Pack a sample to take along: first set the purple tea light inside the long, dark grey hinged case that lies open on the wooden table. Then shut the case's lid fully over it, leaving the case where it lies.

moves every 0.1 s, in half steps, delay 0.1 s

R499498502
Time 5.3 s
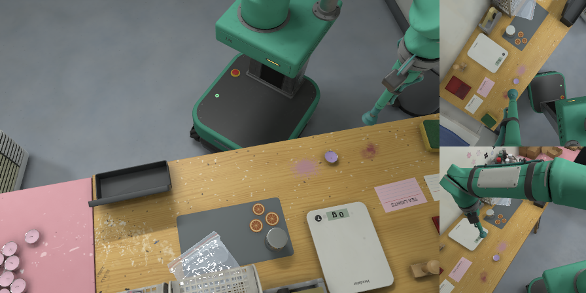C565 R583667346500600500417500556040e549570434

R498504503
R497514505
R494532506
R493554507
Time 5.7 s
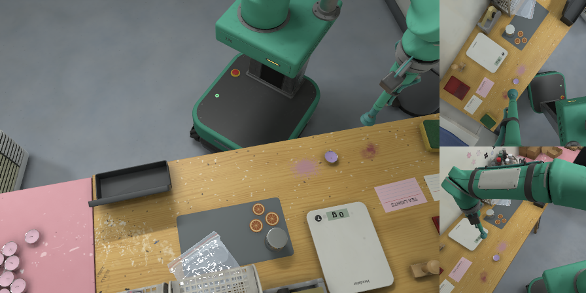C565 R583669347500600500417500556040e549570434

R491576511
R491590513
R490598515
R489602514
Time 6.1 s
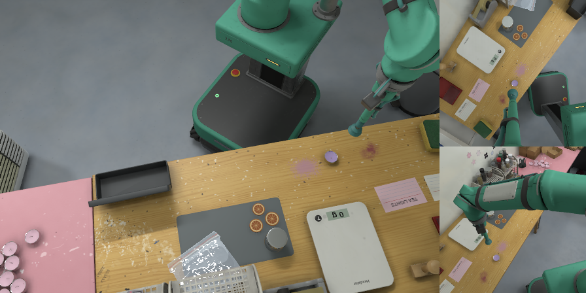C565 R581690350500600501417499556040e550573431

R491596511
R495584508
R496564507
R498542503
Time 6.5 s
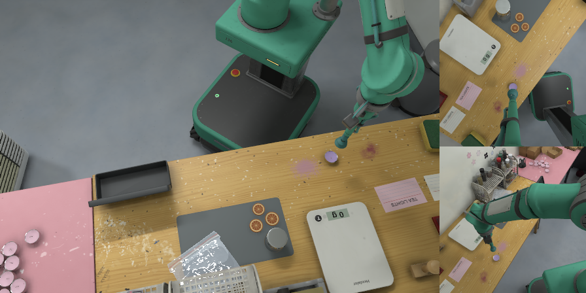C565 R580708351500600501417499556040e552577426

R497524501
R497512501
R499504502
hold
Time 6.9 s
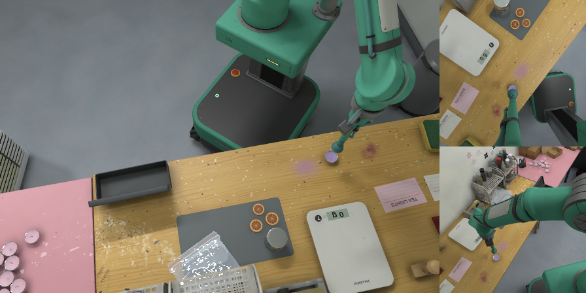C565 R580713351500600500417500556040e553579424

hold
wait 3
R496496502
R496494502
hold
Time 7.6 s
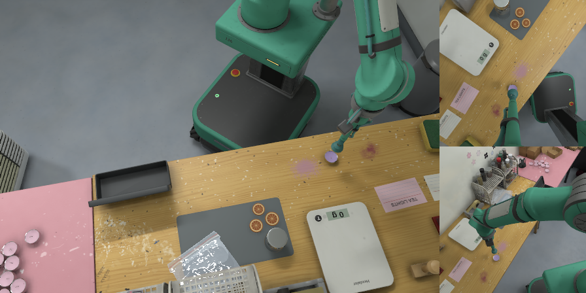C565 R580713352500600500417500556040e553579424

R499498502
hold
R499500502
R501506503
R501516506
R503534507
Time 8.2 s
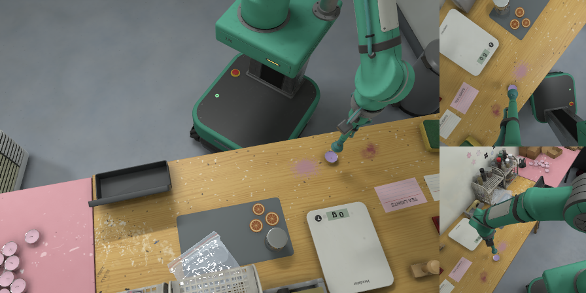C565 R580714352500600500417500556040e553579423

R506550506498500499460
R505558508
R503556507
R502544504
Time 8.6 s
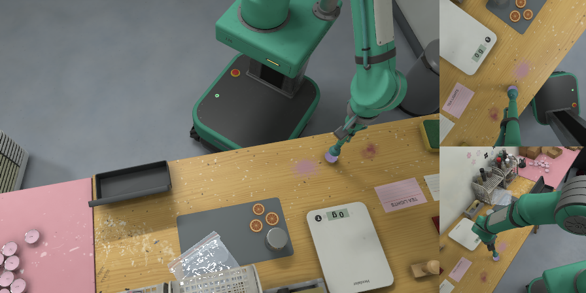C565 R581725353500600500417500556040e556584418

R501532503
R500520500
R499514502
R499506502
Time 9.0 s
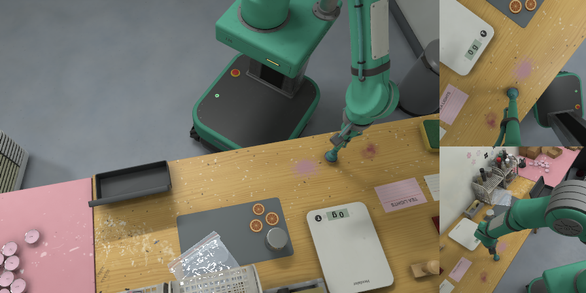C565 R581732353500600500417500556000e557586416

hold
hold
hold
hold
R498502499
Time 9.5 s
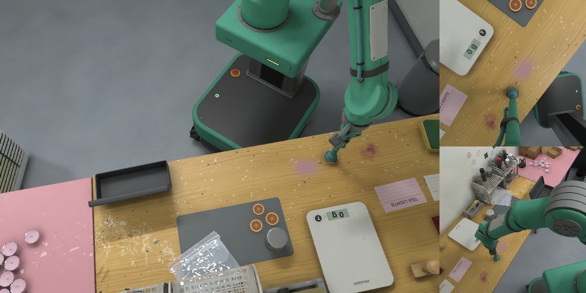C565 R581733354500600500417500556000e557587416

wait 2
R498492499
R498478499
R494454498
R485434498
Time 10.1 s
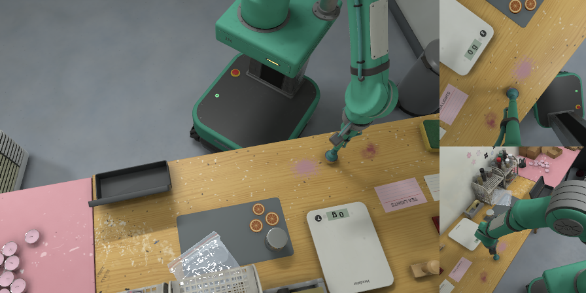C565 R581730354500600499417501556000e556584418

R471416493502500501500
R453410492
R434418491
R423430491
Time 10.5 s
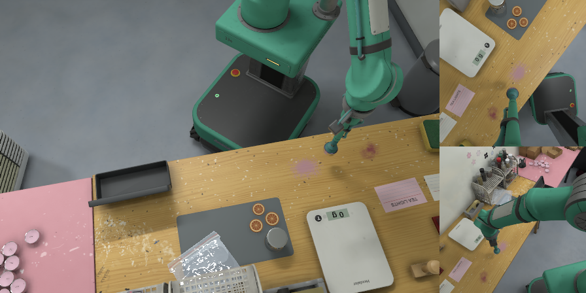C565 R575714353500600499417501556000e551578425

R411448491
R400464489
R396480488
R394492487
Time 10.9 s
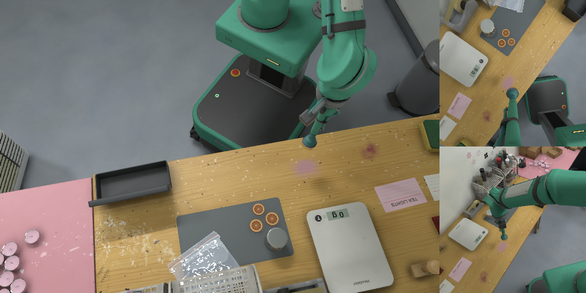C565 R556702351501600500417501556000e542574430

R393498489
R393500489
R393500489
R392500491
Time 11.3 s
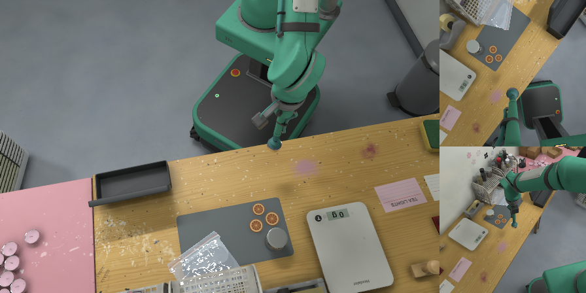C565 R532701348501600500417501556000e534574430

R392500491
R393500489
R393500489
R393500489
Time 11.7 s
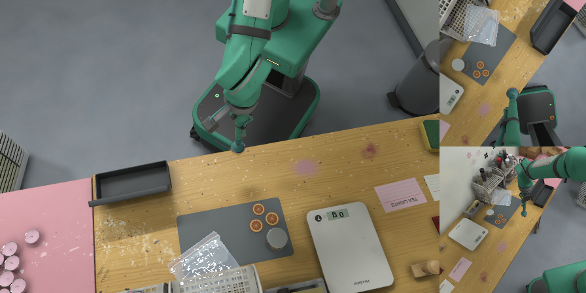C565 R509701346501600500417501556000e526575427

R393500489
R393500489
R392500491
R392500491
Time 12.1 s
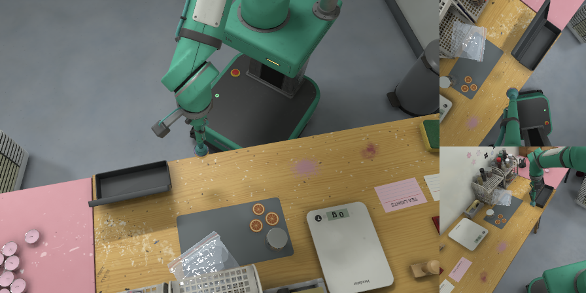C565 R485701344501600500417501556000e516579422

R394504487
R395510486
R396518481
R400526479
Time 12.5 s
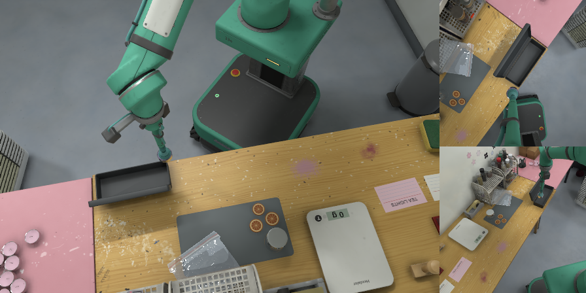C565 R459702341501600500417500556000e501588415

R412534477
R429534478
R450530485
R467522488
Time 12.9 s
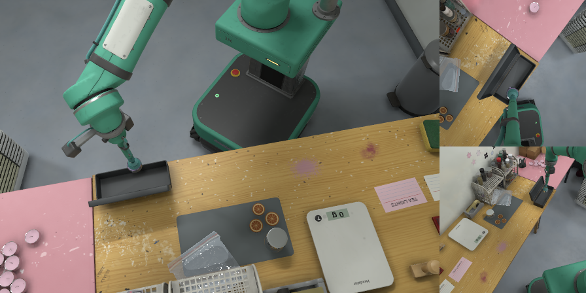C565 R442709337501600501417500556000e493597410

R481512493
R490504496
R497502498
hold
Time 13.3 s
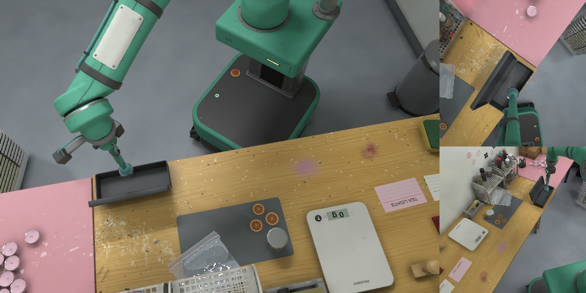C565 R437712335500600500417500556000e490601408

hold
hold
R502508497
R502518494
R503536492
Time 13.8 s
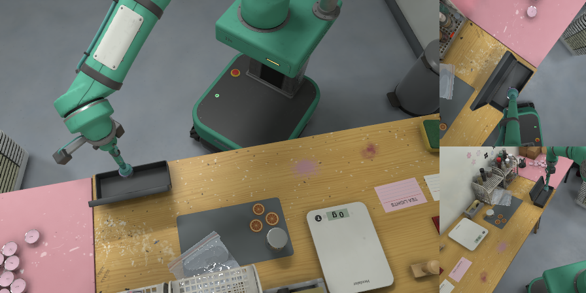C565 R438713335500600500417500556000e490602407

R501552491
R502560494
R501558498
R500544500
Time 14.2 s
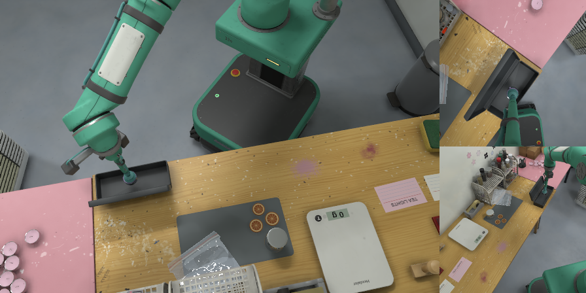C565 R438723334500600500417500556000e489606404

R497532501
R498522499
R500516500500500500530
R500508500
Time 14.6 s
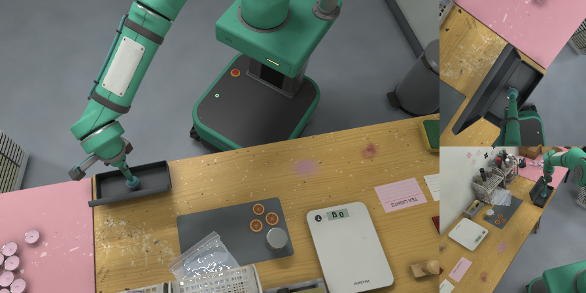C565 R438732334500600500417500556000e487610402

hold
hold
hold
hold
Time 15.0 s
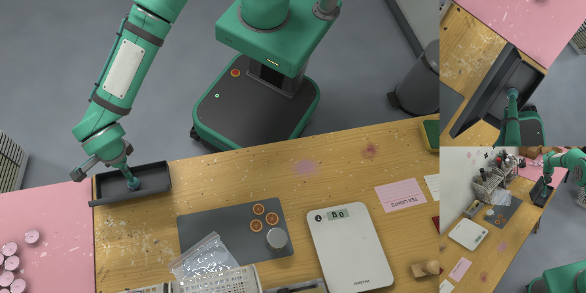C565 R438732333500600500417500556040e487610402

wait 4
R501498503
hold
hold
R501488503
R502474501
R503452499
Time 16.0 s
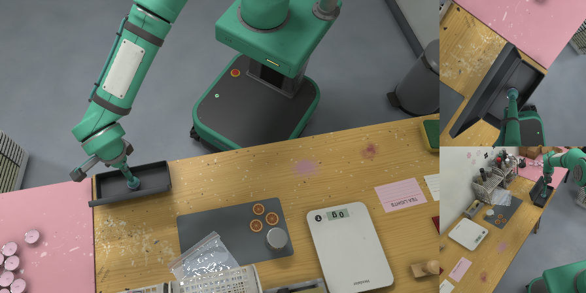C565 R438732334500600500417500556040e487609403

R504432498
R503418488
R506412475
R511416460
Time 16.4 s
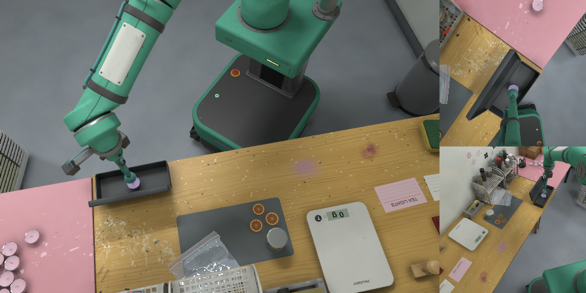C565 R439718332500600500417500556040e490604405

R513428446
R516454430498500499500
R518478419497500501500
R517502428
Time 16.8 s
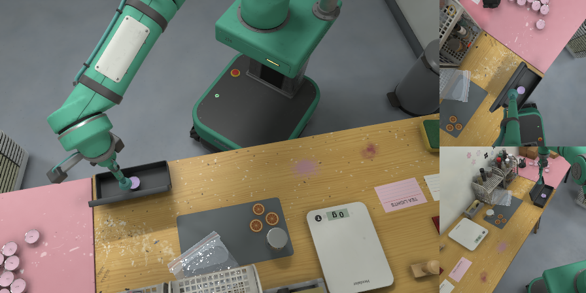C565 R441703320500600500417500556040e492606400

R512518444
R506536468
R501546491498500499500
R499536513501500498500
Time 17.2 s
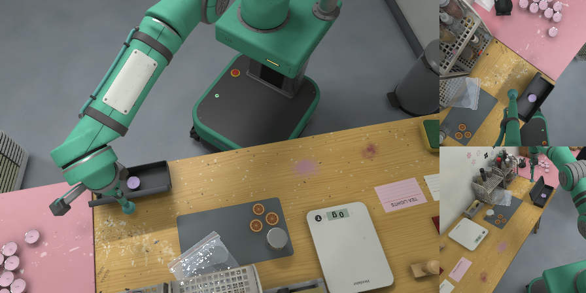C565 R444708307499600500417500556040e491619391

R496518526
R493502533
R492496538
R492490535
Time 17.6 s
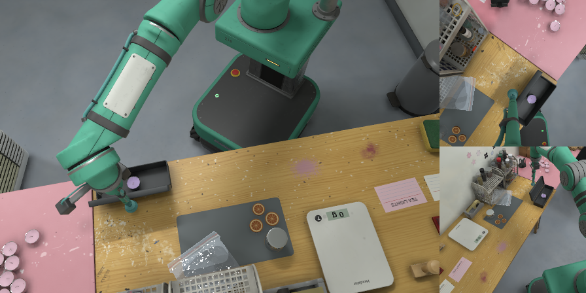C565 R443713312500600500417500556040e491617393

R493490533
R494492536
R492496538
R494498536
